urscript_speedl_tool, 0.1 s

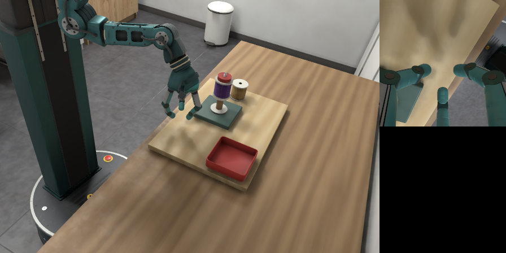R 28 647 817, 0 100 -3, -85 2 53, 40, tips 0 -29 153, 24 14 152, -24 14 153. Base. Camera 1520, 6 65 76, 100 -9 0

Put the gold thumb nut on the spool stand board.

speedl(in_tool([0.035, 0.129, -0.098, 0.23, 0.49, 0.00]), a=5)
rq_move(130)
set_thumb([0.000, -0.054, 0.000])
set_index([0.046, 0.027, 0.000])
set_middle([-0.049, 0.025, 0.001])
set_base([0.000, 0.000, 0.00])
